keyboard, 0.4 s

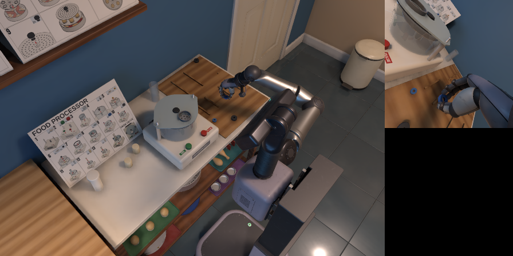R 162 1096 1022, 0 100 0, -88 0 48, 14, tips 12 25 105, 20 51 106, 5 52 105, -8 36 47. Base. Camera 1257, 0 80 61, 100 0 0

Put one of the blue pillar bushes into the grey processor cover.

> a72 r37 s55 x14
